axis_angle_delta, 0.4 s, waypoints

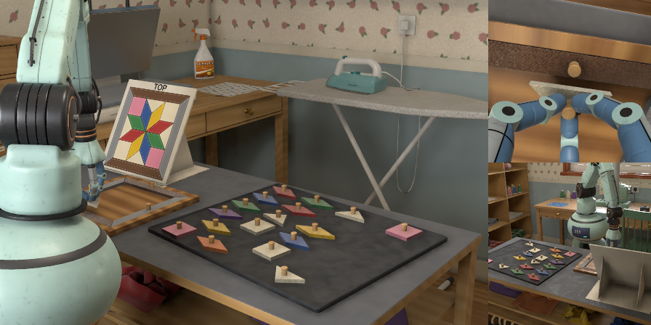R 304 324 837, 1 0 -100, 36 93 0, 8, tips 0 -12 146, 9 5 146, -11 6 146. Base. Camera -631 -1018 1413, 72 63 -30, 65 -76 -2

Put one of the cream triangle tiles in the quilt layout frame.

position: 0.0 0.0 -1.7; rotation: 0.20 -0.83 0.52 0.1; gripper: 0.0; thumb: 0.0 0.5 -0.2; index: -0.7 -0.4 -0.3; middle: 0.7 -0.4 -0.3
base: 0.0 0.0 0.0
